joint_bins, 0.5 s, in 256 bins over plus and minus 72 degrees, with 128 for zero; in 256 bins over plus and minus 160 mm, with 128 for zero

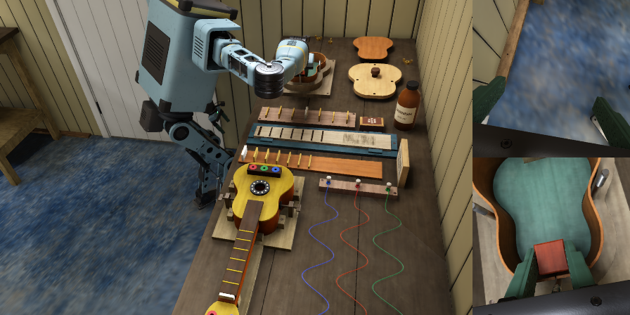R joints 99 96 -80 137 -90 55 -4, 379 -334 957, 36 36 -86, 70 -71 0, 33. L joints 25 3 26 25 -111 35 49, 260 272 361, 38 -36 -85, -70 -72 -1, 110. Torso joints 423. Base. Camera -541 -1515 1825, 32 68 -66, 86 -51 -10

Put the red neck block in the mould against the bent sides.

126 128 126 127 126 126 128 0 128 128 128 128 128 128 128 255 128 128 128 128
